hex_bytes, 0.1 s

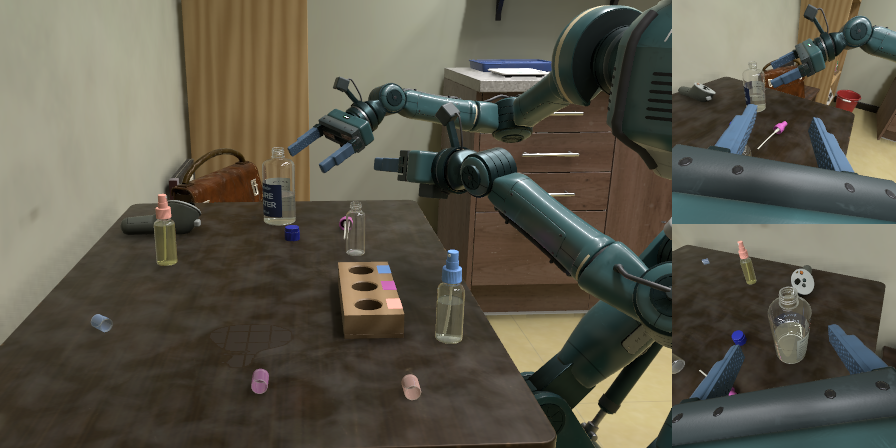R -52 259 1308, -75 47 -47, -59 -14 80, 100. L 102 234 1104, -53 13 84, 85 19 50, 62. Base. Camera 1111, 0 29 96, 100 0 0

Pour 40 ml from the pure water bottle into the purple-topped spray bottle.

7FE80480A7ED81C8771746E678E7CA8F37647486F7800800800
